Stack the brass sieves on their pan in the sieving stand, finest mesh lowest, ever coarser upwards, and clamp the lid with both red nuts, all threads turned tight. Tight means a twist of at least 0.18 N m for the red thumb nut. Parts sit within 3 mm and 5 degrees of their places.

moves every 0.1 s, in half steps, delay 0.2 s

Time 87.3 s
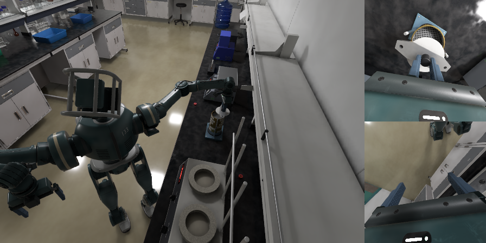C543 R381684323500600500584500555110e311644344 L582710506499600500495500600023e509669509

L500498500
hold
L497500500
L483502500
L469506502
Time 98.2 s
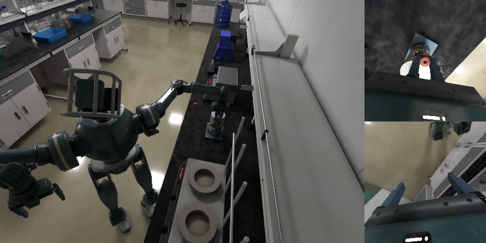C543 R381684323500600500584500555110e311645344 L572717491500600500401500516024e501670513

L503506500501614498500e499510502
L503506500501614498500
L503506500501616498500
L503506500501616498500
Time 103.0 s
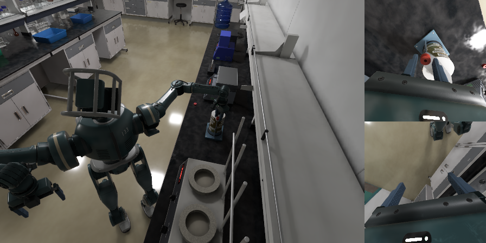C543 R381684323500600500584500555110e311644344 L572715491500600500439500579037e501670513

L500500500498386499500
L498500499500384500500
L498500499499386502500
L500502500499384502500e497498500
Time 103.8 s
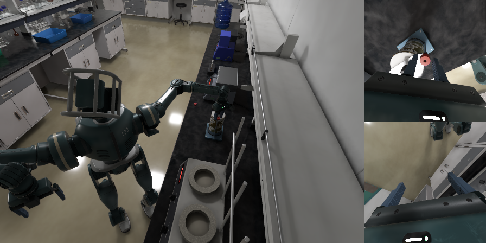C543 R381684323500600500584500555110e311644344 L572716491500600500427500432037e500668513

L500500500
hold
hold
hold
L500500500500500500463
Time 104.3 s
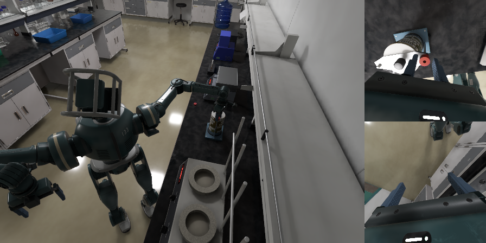C543 R381684323500600500584500555110e311644344 L572716491500600500442500418037e500668513

hold
hold
hold
hold
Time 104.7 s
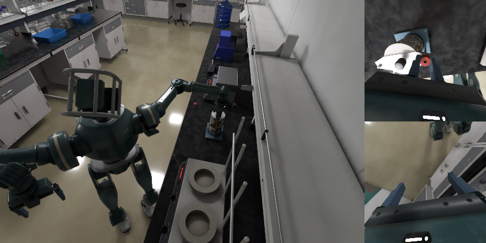C543 R381684323500600500584500555110e311644344 L572716491500600500443500418023e500668513

hold
L498500499500526500500
L498500499500570500500
L498500499500602500500e502512501
L498500499500614500500
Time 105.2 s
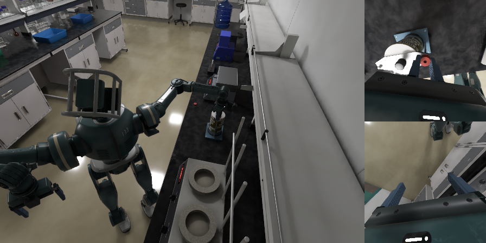C543 R381684323500600500584500555110e311644344 L572716491500600500432501426023e500668513

L498500499500614500500
L500500500500614500500
L500500500500614500500
L502500501501614498500e503508500
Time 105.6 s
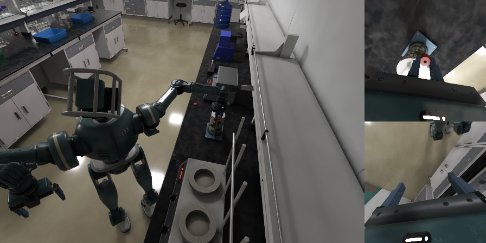C543 R381684323500600500584500555110e311644344 L572716491500600500400500499023e501670513

L502500501501614498500
L502500501501614498500
L502500501501616498500
L503500500501614498500e503508500
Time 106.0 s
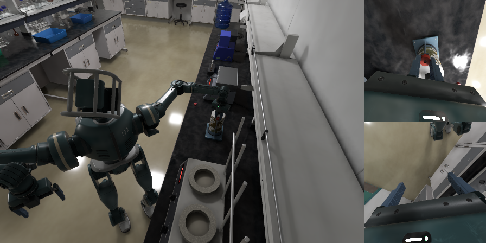C543 R381684323500600500584500555110e311644344 L572716491500600500432500573023e501671513

L503500500501614498500
L504500501500616497500
L504500498500616497500
L504500498500614497500
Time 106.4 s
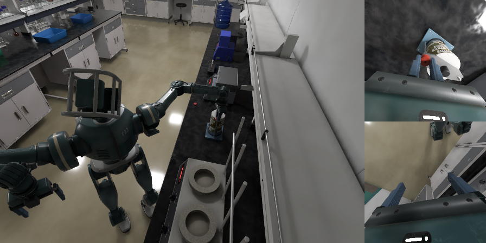C543 R381684323500600500584500555110e311644344 L572716491499600500508500600023e501672513

L504500498500614497500e503506500
L505500496500616497500
L505500496500616497500
L503500495500616497500
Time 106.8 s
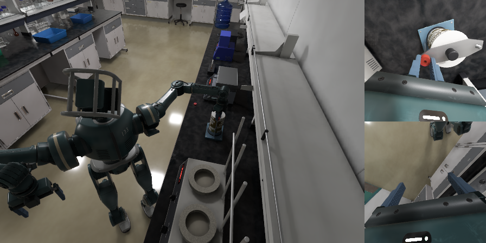C543 R381684323500600500584500555110e311645344 L572716491499600500579501561023e501672513

L503500495498614499500e503508500
L502500494498614499500
L502500494498616499500
L502500494498616499500
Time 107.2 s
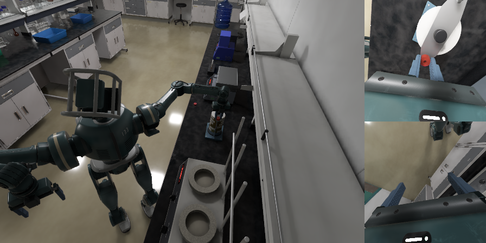C543 R381684323500600500584500555110e311644344 L572716491499600501598501483023e502673513

L501500496498616499500e496508502
L499500494498614499500
L499500494498614499500
L499500494498616499500
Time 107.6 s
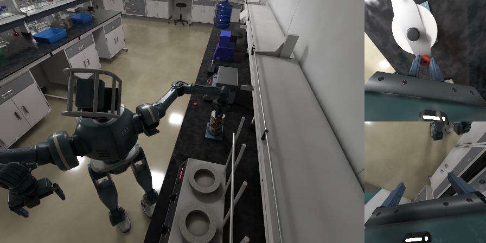C543 R381684323500600500584500555110e311644344 L572716491500600501554501416023e501674513

L498500496500592500500
L498500496500546500500
hold
hold
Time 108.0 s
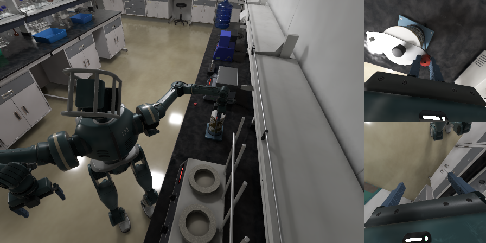C543 R381684323500600500584500555110e311644344 L572716491500600501486501401023e501673513

L498498496500500500514
L498496496500492500500
L500496497500454500500e500506500
L500498500497412500500
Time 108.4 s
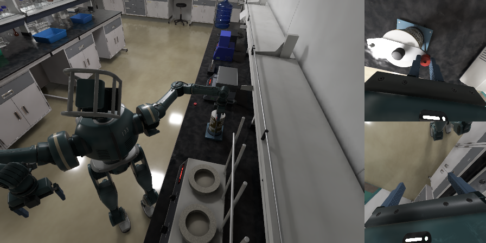C543 R381684323500600500584500555110e311644344 L572716491500600501484501401029e501673513

L502502501497390500500
L500500503500386500500
L500500500502384501500e500502500
L500500500500386500500
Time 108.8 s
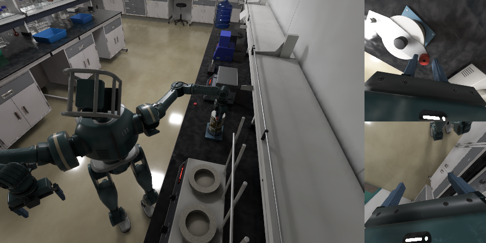C543 R381684323500600500584500555110e311644344 L572716490500600500545500411037e501673513

L502500501500386500500
L502500501499384502500
L500500500497384500500
L500500500500386500500
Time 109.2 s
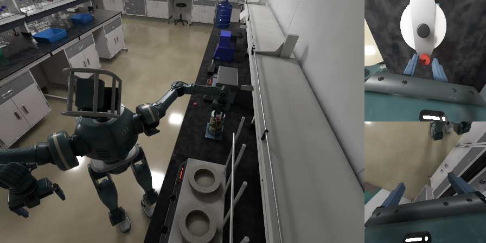C543 R381684323500600500584500555110e311644344 L572716491500600501596500474037e502673513

L500500500500386500500e500502500
L500500500500386500500
L499500502500386500500
L499500502500386500500
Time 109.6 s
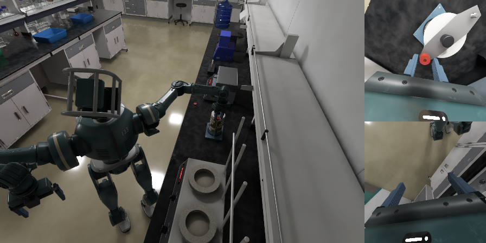C543 R381684323500600500584500555110e311644344 L572716491500600500584500554037e501673513

L500500500499384502500
L500500500497384500500e500500500
L500500500498386499500
L499500502500386500500
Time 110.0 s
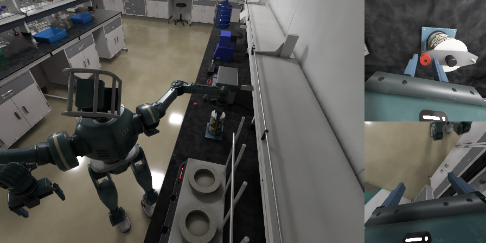C543 R381684323500600500584500555110e311644344 L572716491500600500517500599037e501671513

L498500499500386500500e500496500
L500500500500384500500
L500500500499384502500
L500500500499386502500e497498500
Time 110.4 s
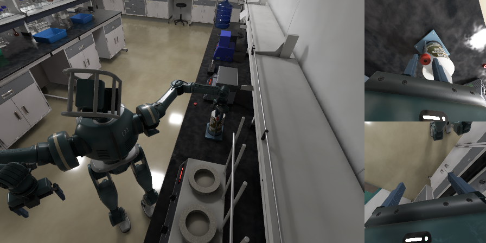C543 R381684323500600500584500555110e311644344 L572716491500600500439500579037e501671513

L498500499500386500500
L498500499500384500500
L500500500498386499500
L501500498498386499500e500498500
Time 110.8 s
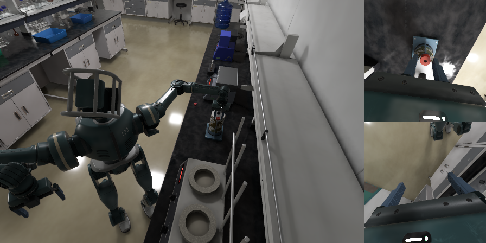C543 R381684323500600500584500555110e311644344 L572716491500600500400500508037e501669513

L501502498500384500500
L501504498500392500500
L500502500500432500500
L499500502500474500500
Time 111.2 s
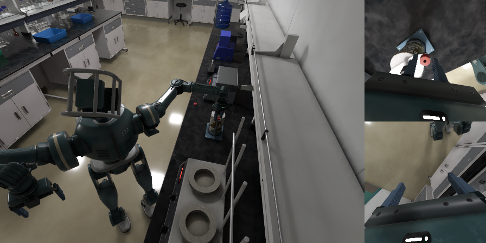C543 R381684323500600500584500555110e311644344 L572716491500600500427500432037e500668513

hold
hold
L500500500500500500463
hold
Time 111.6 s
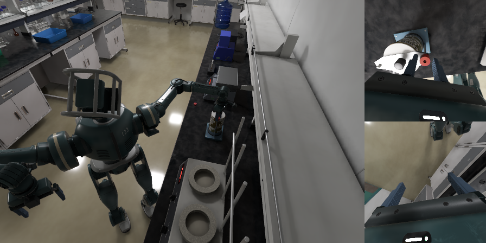C543 R381684323500600500584500555110e311644344 L572716491500600500442500418037e500668513

hold
hold
L498500499499508502500
L498500499500546500500
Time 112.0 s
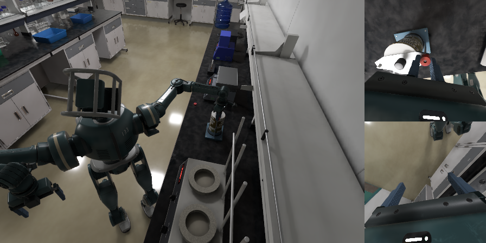C543 R381684323500600500584500555110e311644344 L572716491500600501443501418025e500668513

L498500499500588500500e502512501
L498500499500612500500
L498500499500616500500
L500500500500614500500
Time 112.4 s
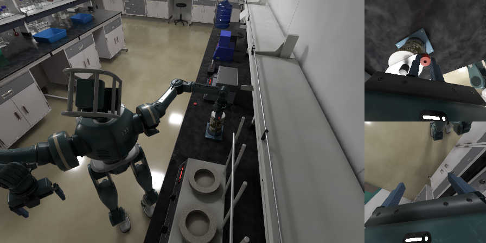C543 R381684323500600500584500555110e311644344 L572716491500600500409500459024e500670513

L500500500500616500500
L500500500501614498500e506510499
L500500500501614498500
L502500501501616498500
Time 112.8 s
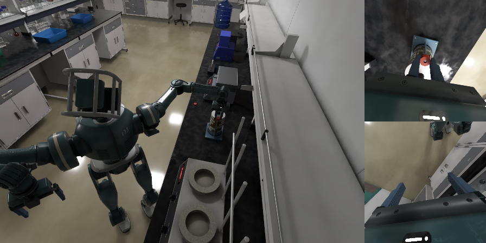C543 R381684323500600500584500555110e311644344 L572716491500600500408500539024e501670513

L502500501501614498500
L503500500501614498500
L503500500501616498500e503508500
L503500500501616498500
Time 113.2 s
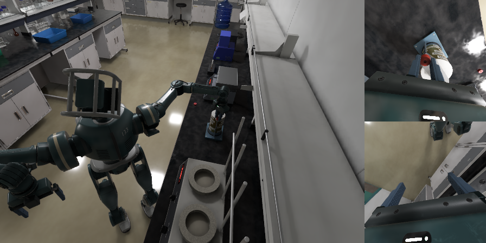C543 R381684323500600500584500555110e311644344 L572716491499600500467500594024e501671513

L503500500500614497500
L504500498500616497500
L504500498500616497500
L504500498500616497500e503508500
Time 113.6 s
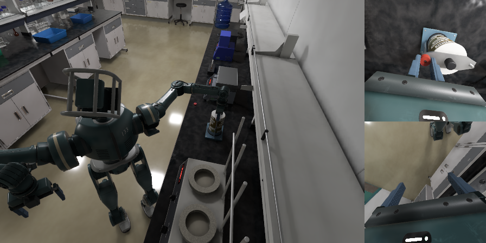C543 R381684323500600500584500555110e311644344 L572716491499600500548501588024e501672513

L504500498500614497500
L502500497500616497500
L502500497500614497500
L503500495500616497500
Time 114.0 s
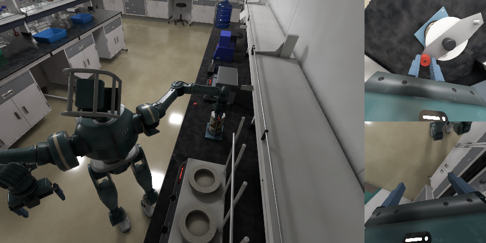C543 R381684323500600500584500555110e311644344 L572716491499600501597501524024e502672513

L503500495498614499500e500508500
L502500497498614499500
L501500496498614499500
L501500496498616499500
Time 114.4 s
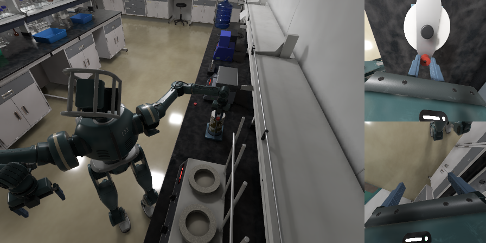C543 R381684323500600500584500555110e311645344 L572717491499600501583501445024e502673513

L501500496498616499500e499510502
L501500496498616499500
L500500497498608499500
L500500497498568499500
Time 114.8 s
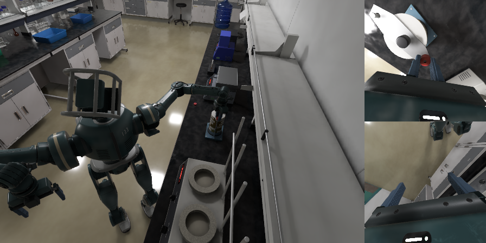C543 R381684323500600500584500555110e311644344 L572717491500600501514501401024e501674513

L500500497497528500500
hold
hold
L500498497498498499513
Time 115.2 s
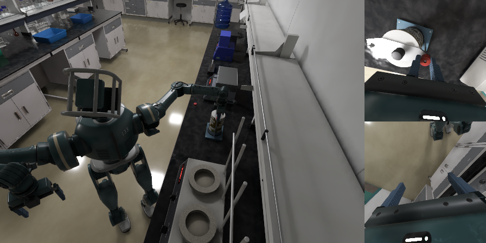C543 R381684323500600500584500555110e311644344 L572717491500600501483501401024e501674513

L500498497498492499500
L500496497497454500500
L500498500499412502500
L500500500499392502500e500504500
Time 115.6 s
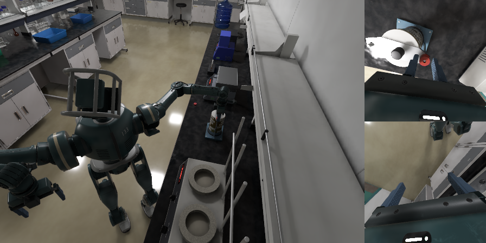C543 R381684323500600500584500555110e311644344 L572716490500600500497500400037e501674513

L500500500500388500500
L500500500500388500500
L502500501500386500500
L502500501500386500500
